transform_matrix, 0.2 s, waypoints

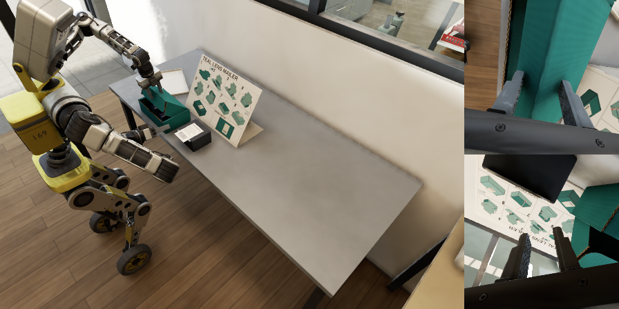R 367 -150 898, 99 -5 -15, -6 77 -63, 30. L 452 48 937, 15 0 -99, 99 -2 15, 47. Base. Camera -65 -1068 1791, 45 49 -74, 74 -67 0
right matrix: -0.146 -0.060 0.987 0.367 -0.636 0.771 -0.048 -0.150 -0.758 -0.635 -0.151 0.898; gripper: 0.030
left matrix: 0.021 0.988 0.154 0.452 1.000 -0.021 0.001 0.048 0.004 0.154 -0.988 0.937; gripper: 0.047
base: 0.000 0.000 0.000

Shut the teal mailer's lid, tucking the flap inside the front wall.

right matrix: -0.131 -0.082 0.988 0.360 -0.752 0.657 -0.046 -0.157 -0.645 -0.749 -0.148 0.894
left matrix: 0.020 0.954 0.299 0.438 1.000 -0.020 -0.005 0.048 0.001 0.299 -0.954 0.919; gripper: 0.046
